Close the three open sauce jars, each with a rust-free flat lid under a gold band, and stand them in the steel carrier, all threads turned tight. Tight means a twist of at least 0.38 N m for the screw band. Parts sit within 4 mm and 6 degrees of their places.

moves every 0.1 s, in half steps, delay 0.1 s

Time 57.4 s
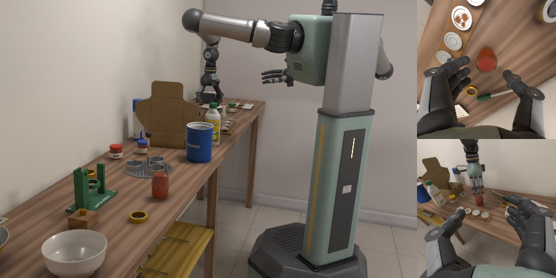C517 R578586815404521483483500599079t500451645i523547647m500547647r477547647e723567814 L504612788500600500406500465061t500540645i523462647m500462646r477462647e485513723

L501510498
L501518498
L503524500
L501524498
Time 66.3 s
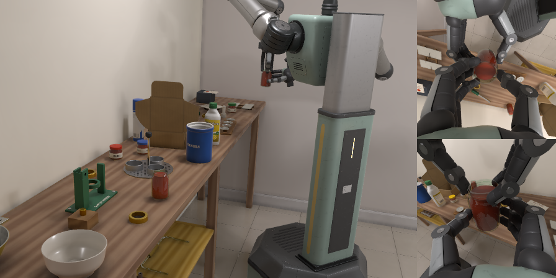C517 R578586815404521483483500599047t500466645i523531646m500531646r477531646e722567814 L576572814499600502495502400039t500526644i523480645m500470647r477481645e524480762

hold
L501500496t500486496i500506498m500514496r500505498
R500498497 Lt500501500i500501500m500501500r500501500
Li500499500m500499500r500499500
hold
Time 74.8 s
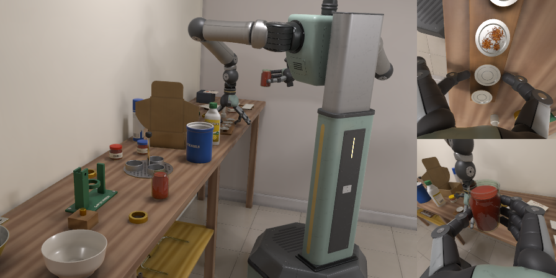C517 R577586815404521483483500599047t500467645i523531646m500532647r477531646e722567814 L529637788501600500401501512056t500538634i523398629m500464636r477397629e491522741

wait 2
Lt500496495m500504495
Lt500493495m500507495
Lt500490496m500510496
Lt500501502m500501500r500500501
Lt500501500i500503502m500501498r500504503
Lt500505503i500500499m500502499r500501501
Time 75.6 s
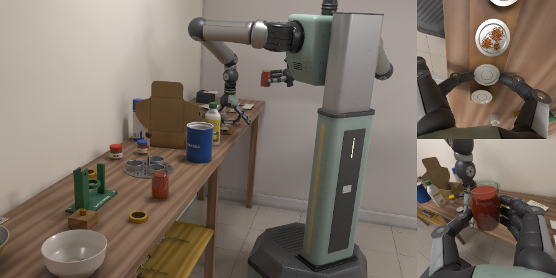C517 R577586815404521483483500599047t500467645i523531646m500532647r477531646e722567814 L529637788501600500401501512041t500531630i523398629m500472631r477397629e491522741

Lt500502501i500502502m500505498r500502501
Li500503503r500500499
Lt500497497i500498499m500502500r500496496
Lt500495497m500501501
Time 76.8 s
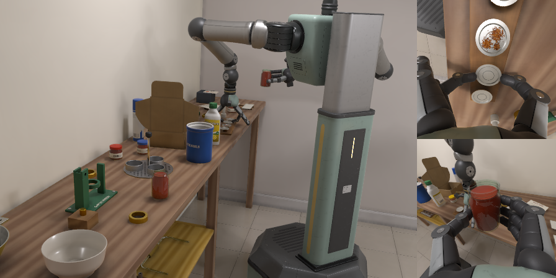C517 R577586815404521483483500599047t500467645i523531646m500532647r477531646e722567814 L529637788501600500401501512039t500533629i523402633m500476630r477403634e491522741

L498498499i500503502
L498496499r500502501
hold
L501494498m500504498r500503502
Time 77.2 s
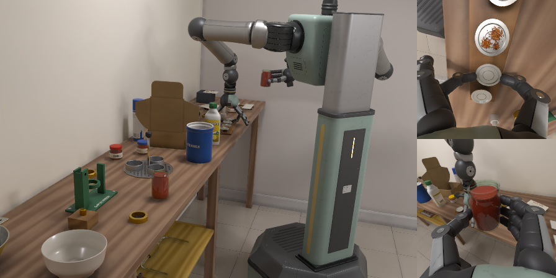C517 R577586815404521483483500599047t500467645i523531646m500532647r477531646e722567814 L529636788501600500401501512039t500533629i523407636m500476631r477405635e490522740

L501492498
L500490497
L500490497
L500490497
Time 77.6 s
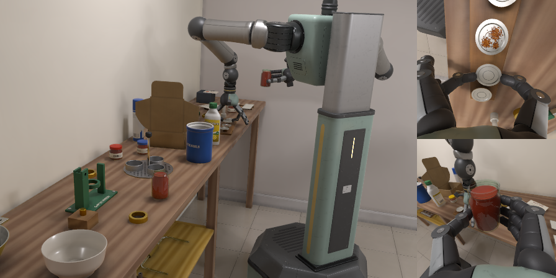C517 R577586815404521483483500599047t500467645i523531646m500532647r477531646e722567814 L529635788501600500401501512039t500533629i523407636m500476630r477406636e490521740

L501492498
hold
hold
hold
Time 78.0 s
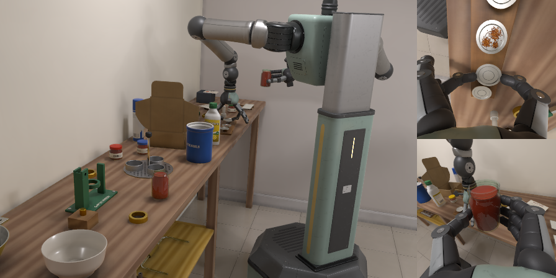C517 R577586815404521483483500599047t500467645i523531646m500532647r477531646e722567814 L529634788501600500401501512039t500533629i523407636m500476630r477407636e490521740

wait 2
L500484497
L501464498500502500500
L507438501500506500500
L515418504500512500500e506450499
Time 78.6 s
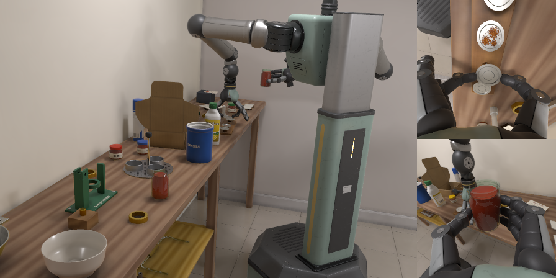C517 R577586815404521483483500599047t500467645i523531646m500532647r477531646e722567814 L529629788501600500401501513039t500533629i523407636m500476630r477407636e490519739

L527406512500524500500e512440507
L539398519500536500500e520436516
L549398525499544502500
L555400527499550502500
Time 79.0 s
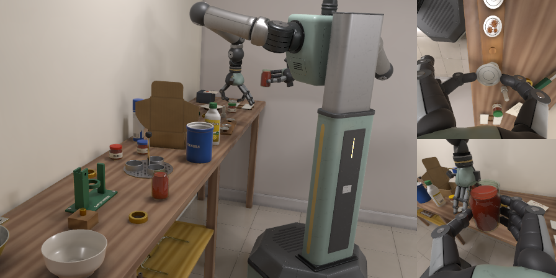C517 R577586815404521483483500599047t500467645i523531646m500532647r477531646e722567814 L536608792501600500406500534039t500533629i523407636m500476630r477407636e492506739

L557402528500552500500
L558402530500552500500e545430527
L558402527500552500500e558412521
L557400528500552500500e561416517
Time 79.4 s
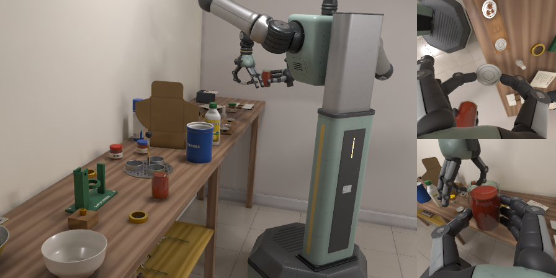C517 R577586815404521483483500599047t500467645i523531646m500532647r477531646e722567814 L548586798500600500427500568039t500533629i523407636m500476630r477407636e500492745

L557402528500552500500e557432516
L557404528500552500500e560438512
L557408528500550500500e572430507
L558420527500544500500e572438507
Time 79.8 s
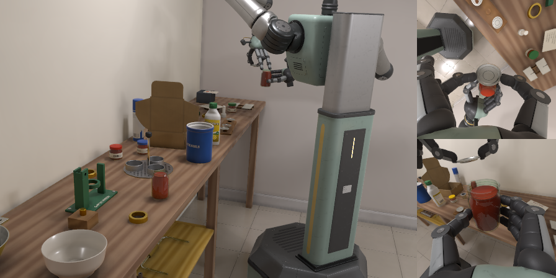C517 R577586815404521483483500599047t500467645i523531646m500532647r477531646e722567814 L561565805500600500459500591039t500533629i523407636m500476630r477407636e514475748

L561446529500536500500e564462519
L561478529500524500500e555486534
L557506528500512500500e547504541
L551524526501504498500e537514543
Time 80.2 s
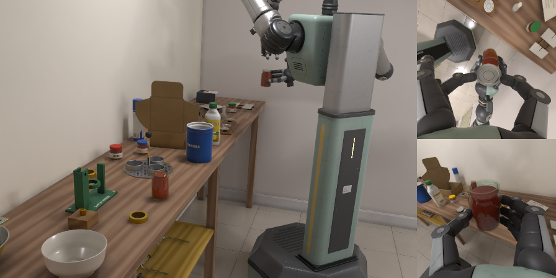C517 R578586815404521483483500599047t500467645i523531646m500532647r477531646e722567814 L575555812499600500482500598039t500533629i523407636m500476630r477407636e528465752

L537524518
L524514509
L509506502
hold
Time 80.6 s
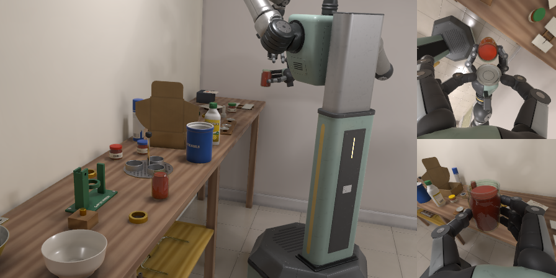C517 R578586815404521483483500599047t500467645i523531646m500532647r477531646e722567814 L582560816500600500482500598039t500533629i523407636m500476630r477407636e535468759

hold
hold
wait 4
L498500496
hold
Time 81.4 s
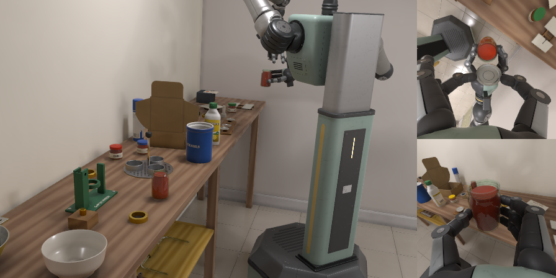C517 R578586815404521483483500599047t500467645i523531646m500532647r477531646e722567814 L582560816500600500482500598039t500533629i523407636m500476630r477407636e535468759

L498498496
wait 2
L497506495497500500500
L489514494496500502500
L482526490493500505500
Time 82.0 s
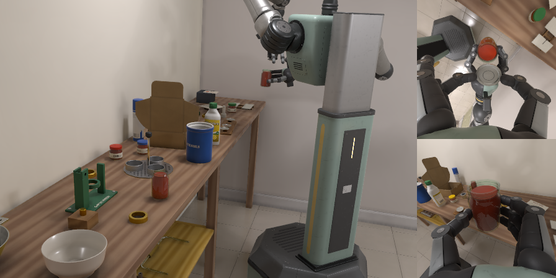C517 R578586815404521483483500599047t500467645i523531646m500532647r477531646e722567814 L581561815500600499482501598039t500533629i523407636m500476630r477407636e534469760

L478534489492500504500
L479536491492500504500
L484534492495500503500
L492526494
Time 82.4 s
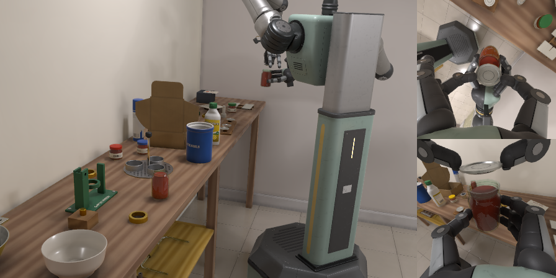C517 R577586815404521483483500599047t500467645i523531646m500532647r477531646e722567814 L577569814497600493482506598039t500533629i523407636m500476630r477407636e534472763

L497518495t500498500m500503499
L498512496t500499500m500501500
L498506496t500500501m500499500
Lt500501502
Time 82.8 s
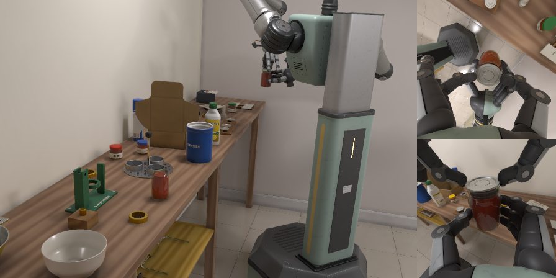C517 R578587815404521483483500599047t500467645i523531646m500532647r477531646e722567814 L576572814496600493482506598039t500533629i523407636m500476631r477407636e534474764

Lt500502503m500499500
L500502497t500503504
Lt500505507m500497500
Rm500481495r500483496 Lt500512511i500497498m500491502r500497498
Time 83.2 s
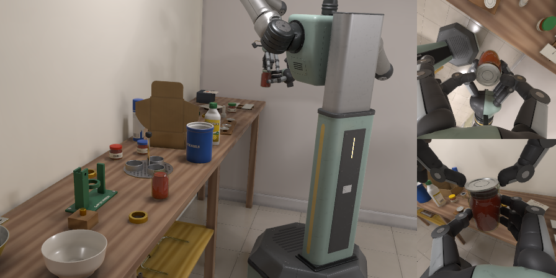C517 R577587815404521483483500599047t500467645i523531646m500532647r477531646e722567814 L576572814496600493482506598040t500533629i523407636m500475631r477407636e534474764

Lt500513514i500494496m500486510r500494496
L498506496497500500500t500514512i500493495m500488511r500493495
L497508495i500495496m500492508r500495496
Lt500512505i500497497r500497497
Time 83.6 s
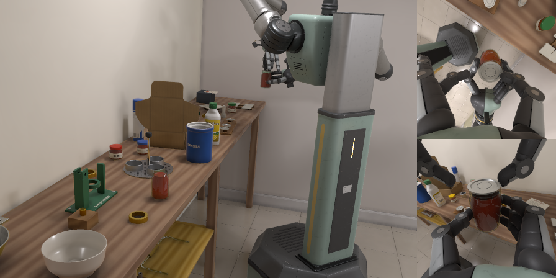C517 R578588815404522483483502599047t500467644i523533647m500532647r477531647e722568814 L576571814496600494482505598057t500535640i523400632m500460641r477400632e534473763

Lt500511503
Lt500503501i500497497r500498498
Lt500502499
Lt500502499r500497498
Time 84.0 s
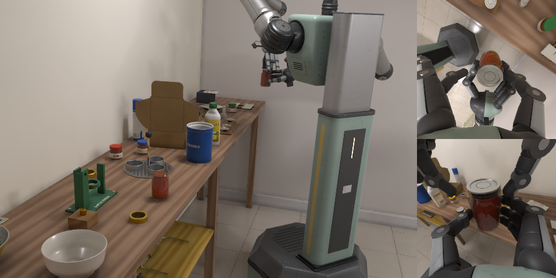C517 R577586815404521483483500599047t500467644i523532647m500532647r477532647e722567814 L576573814496600492482507598067t500543644i523401632m500458642r477400632e534474764

Lr500496496
Lr500498498
L500496497t500503500i500496496
L500490497
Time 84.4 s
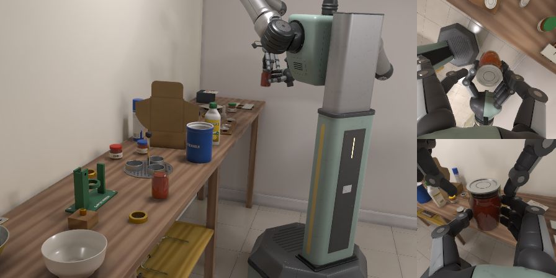C517 R577586815404521483483500599047t500467644i523532647m500532647r477532647e722567814 L576573814496600492482507598068t500544643i523400631m500458642r477398629e534474764

L500480497t500502501
L501468496
L501464496t500499500
L500470497t500498499
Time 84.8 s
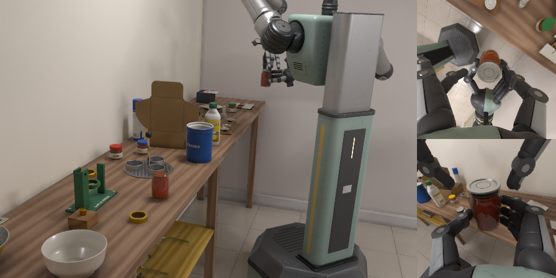C517 R577586815404521483483500599047t500467644i523532647m500532647r477532647e722567814 L576569814496600492482507598070t500547644i523400631m500458642r477397629e534472763

L500480497t500497498
L500490497t500497497
Lt500498498
hold
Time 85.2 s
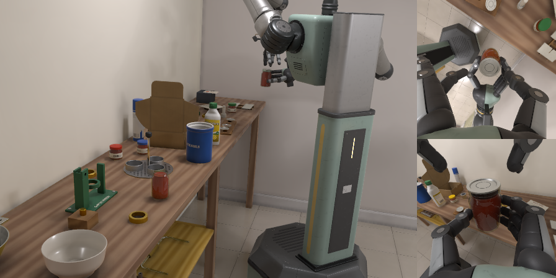C517 R578586815404521483483500599047t500467644i523532647m500532647r477532647e722567814 L576564814496600492482507598067t500543642i523400631m500458642r477397629e535470761

hold
Lt500501500i500498498
Lt500507503i500503502m500494503r500505504
Lt500518506i500509507m500485505r500515511
Lt500527504i500516510m500476504r500523515
Lt500523502i500520510m500478502r500523513
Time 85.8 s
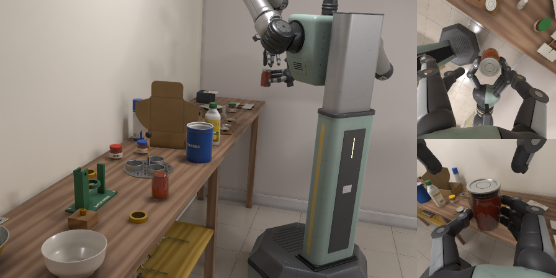C517 R578586815404521483483500599047t500467644i523532647m500532647r477532647e722567814 L576564814496600492482507598088t500554645i523408638m500448647r477406636e535470761

hold
Lt500507499m500491499
Lt500506498
Lt500504499
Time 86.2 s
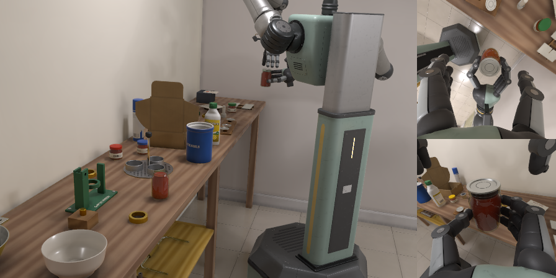C517 R578586815404521483483500599047t500467644i523532647m500532647r477532647e722567814 L576564814496600492482507598126t500572646i523426647m500427647r477425646e535470761

L494498495t500500499i500502500m500503500r500503500
L482496490t500494500i500506500m500507500r500507500
L466494482500498500500t500491500i500509500m500509500r500509500e481492479
L445492473502494501500t500490500i500510500m500510500r500510500
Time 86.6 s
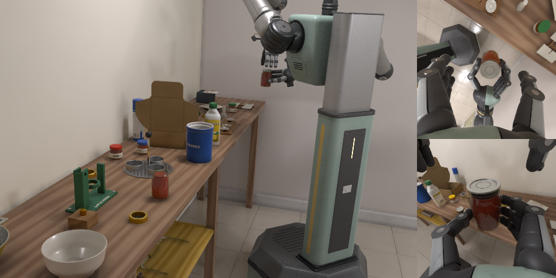C517 R578586815404521483483500599047t500467644i523532647m500532647r477532647e722567814 L574564813496600492482507598121t500570646i523431647m500432647r477431647e534470760

L430492466502482501500t500491500i500510500m500510500r500510500
L427496466503462503500t500493500i500510500m500509500r500510500
L434502470505440504500t500494499i500505500m500504500r500505500
L449508477505420504500i500499500m500499500r500501500e458516476
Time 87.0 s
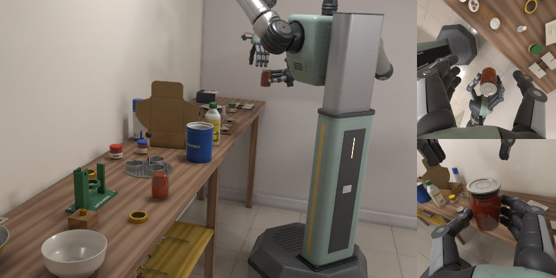C517 R577586815404521483483500599047t500467644i523532647m500532647r477532647e722567814 L559563807496600493461505592099t500561646i523443647m500443647r477443647e524469752

L460510480505408504500t500502500i500501500m500501500r500502500e473502476
L464510481503402505500t500503500i500502500e475504477
L464510481506400505500t500499500i500503500m500503500e468518482
L464512481506402505500t500498500i500501500m500499500e464526481
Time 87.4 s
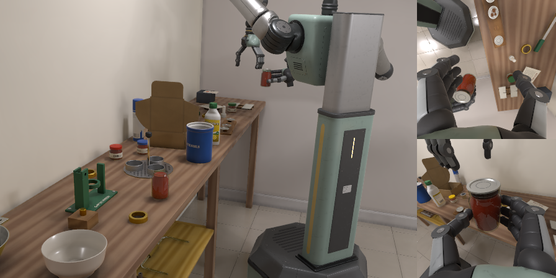C517 R578586815404521483483500599047t500467644i523532647m500532647r477532647e722567814 L550566803497600495411500545099t500561645i523444647m500444647r477445647e515471746

L461512481505400504500t500496500i500501500m500501500r500502500e473510476
L461512481503398503500t500498500r500501500e477504474
L463510482506400502500t500498500m500501500r500501500e473514476
L464510481506400502500t500500499m500499500r500499500e468524476
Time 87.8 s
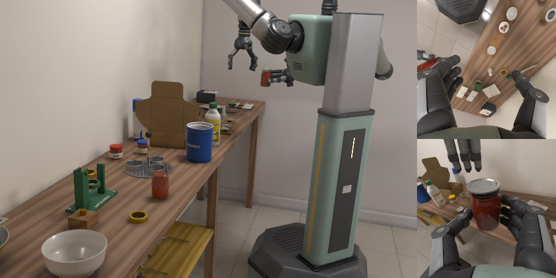C517 R577586815404521483483500599047t500467644i523532647m500532647r477532647e722567814 L540569799498600497408497462095t500558645i523445647m500445647r477446647e507475738

L462510480504400501500t500499500m500500499r500501500e468526476
L461512481503400500500t500497500i500502500m500501500e469528478
L463512482503402500500t500499500i500501500m500501500r500499500e473524476
L467510483502408501500r500499500e486504476
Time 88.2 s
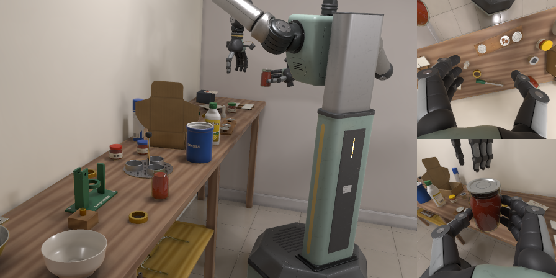C517 R577586815404521483483500599047t500467644i523532647m500532647r477532647e722567814 L533571796500600499451499413093t500556645i523446647m500445647r477446646e501479734

L473508486502422501500e492498478
L482504488502444501500e491504485
L489502491502466501500
hold
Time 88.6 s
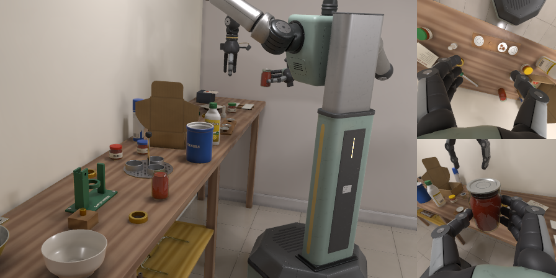C517 R577586815404521483483500599047t500467644i523532647m500532647r477532647e722568814 L528573794500600500501500400093t500556645i523446647m500445647r477446647e498480729

hold
L501498498500500500500
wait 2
B498502500
B494506500
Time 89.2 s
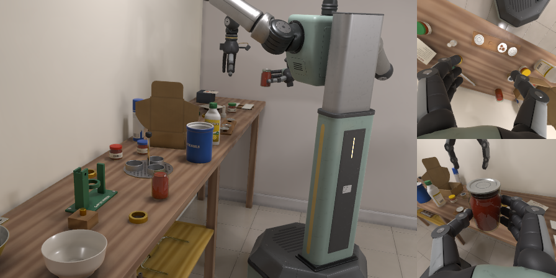C517 R577586815404521483483500599047t500467644i523532647m500532647r477532647e722567814 L527573794500600500504500400093t500556645i523446647m500445647r477446647e498481728

B489510500
B485513501
B482516501
B479519501
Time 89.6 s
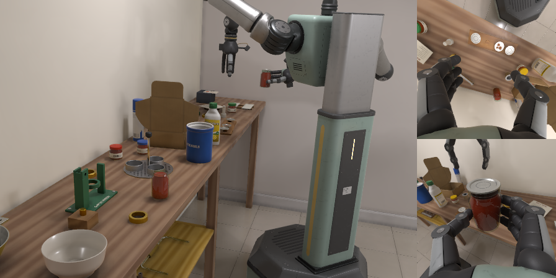C517 R576586810404521483483500599047t500467644i523532647m500532647r477532647e721567809 L526573788500600500504500400093t500556645i523446647m500445647r477446647e496481722

B476523500
B472526501
B469529501
B465532501
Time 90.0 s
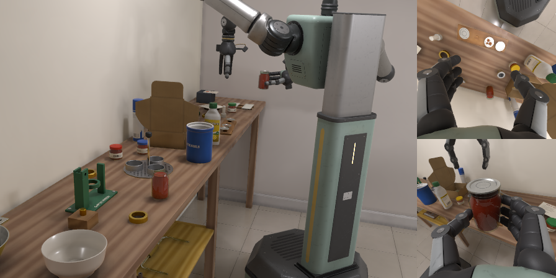C517 R572586796404521483483500598047t500467644i523532647m500532647r477532647e717567795 L522573774500600500504500400093t500556645i523446647m500445647r477446647e493481709

B463534501
B460536501
B457539501
B456540501
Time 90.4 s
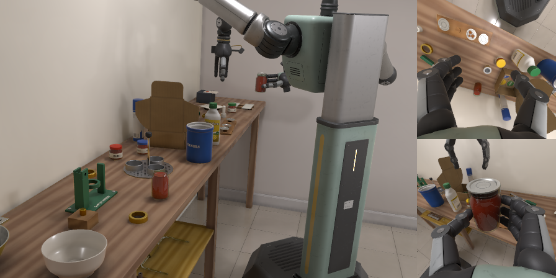C517 R566586774404521483482500598047t500467644i523532647m500532647r477532647e711567774 L516573752500600500505500400093t500556645i523446647m500445647r477446647e487481686

B453543502
B451545502
B449546502
B449547501
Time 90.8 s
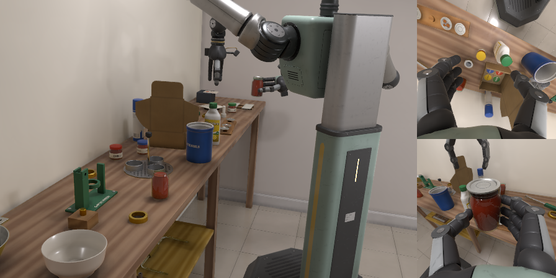C517 R559586747404521482482500598047t500467644i523532647m500532647r477532647e704567747 L509573725500600500505500400093t500556645i523446647m500445647r477446647e480481659

B448548501
B447549502
B446549502
B445550502
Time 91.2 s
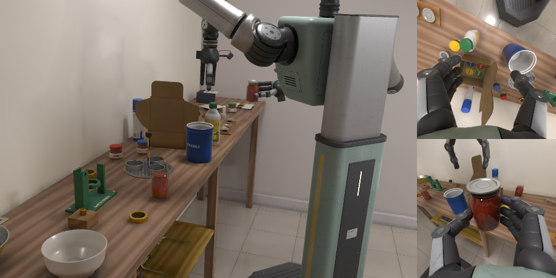C517 R551586716404521482481500598047t500467644i523532647m500532647r477532647e696567718 L501573694500600500506500400093t500556645i523446647m500445647r477446647e473481628

B445550501
B447549502
B447549502
B448548502
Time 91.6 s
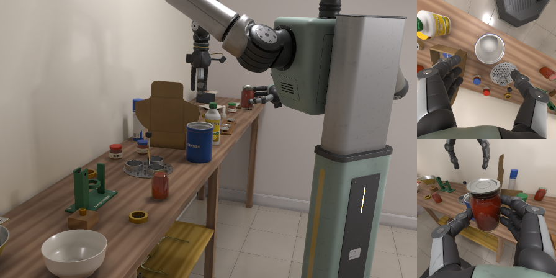C517 R541586680404521481481500598047t500467644i523532647m500532647r477532647e685567679 L492573657500600500506500400093t500556645i523446647m500445647r477446647e463481588

B448547501
B450546501
B452544501
B454542502
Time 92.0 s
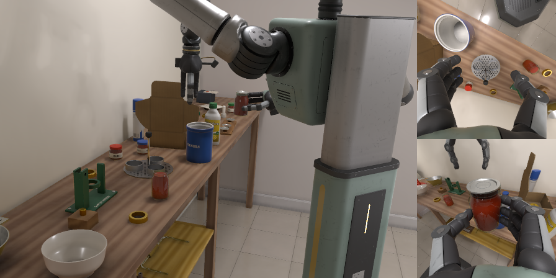C517 R535586653404521481480500598047t500467644i523532647m500532647r477532647e680567657 L485573631500600500507500400093t500556645i523446647m500445647r477446647e458481565

B456540502
B459538501
B461536501
B463533501
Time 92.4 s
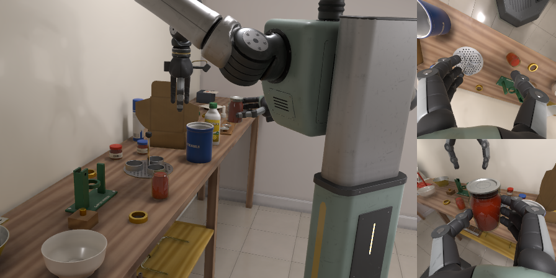C517 R528586627404521480480500598047t500467644i523532647m500532647r477532647e673568631 L478573604500600500507500400093t500556645i523446647m500445647r477446647e451481538

B466530501
B470528501
B473525501
B476522501
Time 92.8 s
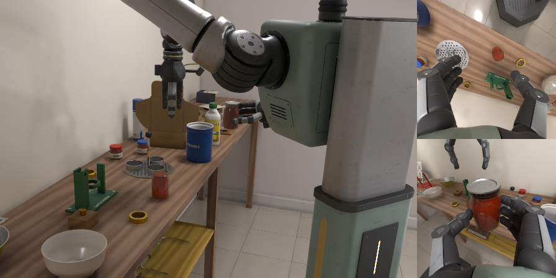C517 R523586607404521480480500598047t500467644i523532647m500532647r477532647e668568611 L474573584500600500508500400093t500556645i523446647m500445647r477446647e447481518

B480519500
B484515500
B487512500
B490508501
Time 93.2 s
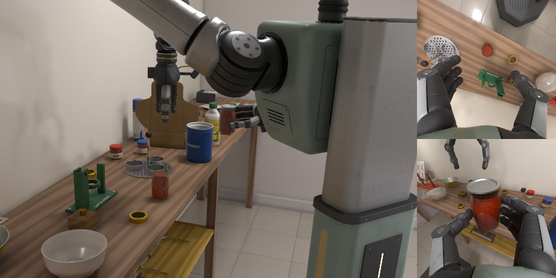C517 R520586595404521480480500598047t500467644i523532647m500532647r477532647e665568599 L471573571500600500508500400093t500556645i523446647m500445647r477446647e444481506

B494505500
hold
hold
hold
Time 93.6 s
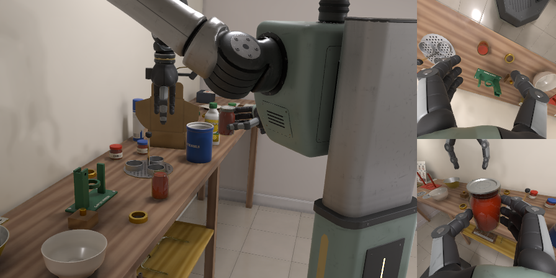C517 R519586591404521480480500598047t500467644i523532647m500532647r477532647e664568596 L470573568500600500508500400093t500556645i523446647m500445647r477446647e443481502

hold
hold
R501498496 L499510486i500501500r500501500
L492526475t500496500i500504500m500504500r500504500
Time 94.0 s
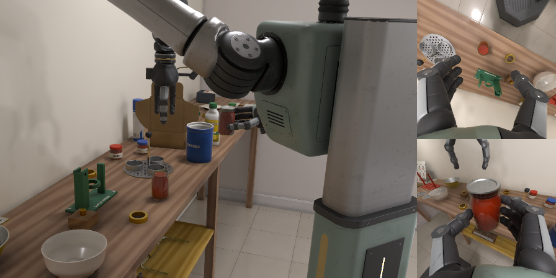C517 R520586591404521480480500598047t500467644i523532647m500532647r477532647e664567596 L470573568500600500508500400093t500556645i523446647m500445647r477446647e443481502

L484548459500502500500t500493500i500508500m500508500r500508500
L480566442t500490500i500510500m500510500r500510500
L474582430t500490500i500505500m500510500r500505500e466550457
L472588423500502500500i500505500m500505500r500505500e468552451
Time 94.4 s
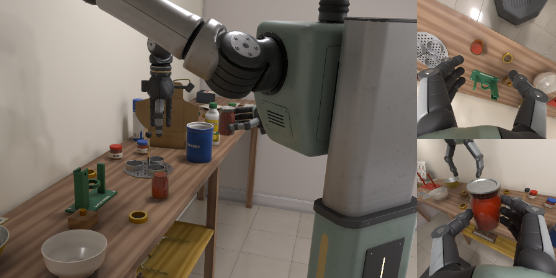C517 R520587591404521480479500598047t500467644i523532647m500532647r477532647e664568596 L467583560500600500507500400081t500551645i523453647m500452647r477453646e438487496

L474590422t500504500i500501500m500501500r500501500e466564444
L475592423500502500500t500497500i500506500m500504500r500506500e465580438
L475594426502502501500t500503500i500501500m500501500r500501500e472590436
L478594433502502501500t500498500i500502500m500502500r500502500e479590437
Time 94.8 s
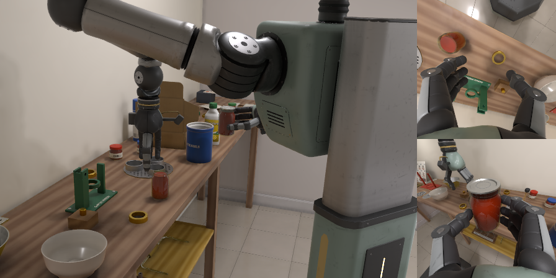C517 R520586591404521480480500598047t500467644i523532647m500532647r477532647e664568596 L461604543500600500505500400072t500547645i523457647m500457647r477457646e431502484

L483590448500502500500t500498500i500501500m500501500r500501500e489580457
L488584464t500486499i500507500m500507500r500507500e495566478
L494564482t500499500i500501500m500501500r500501500e496544489
L499540494t500499500i500499500m500499500e499528502
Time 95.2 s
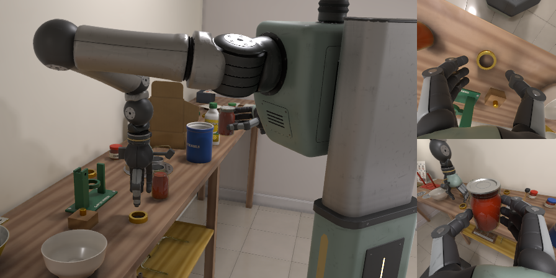C517 R519587591404521480480500598047t500467644i523532647m500532647r477532647e664568596 L456624532500600500504500400065t500544645i523460647m500460647r477460647e428519474

L501518498e499514504
hold
hold
hold
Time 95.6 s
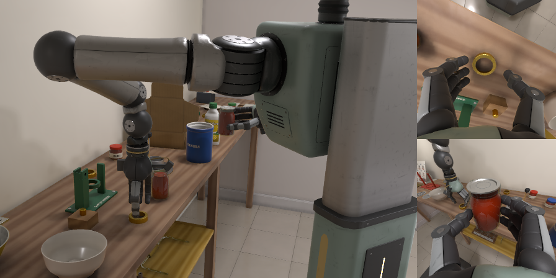C517 R519586591404521480480500598047t500467644i523532647m500532647r477532647e664568596 L456630531500600500504500400064t500542645i523460647m500460647r477460646e428523474

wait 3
L503498500
L504498501
hold
hold
